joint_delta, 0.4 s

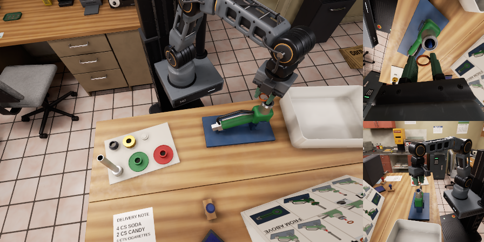R joints -16 13 81 0 86 79, 487 121 236, 0 0 -100, 89 45 0, 30. Torso joints 428. Base. Camera 730 -246 741, -46 15 -87, 39 92 -5

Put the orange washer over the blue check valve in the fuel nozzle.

R473530466502502526496 B500500500
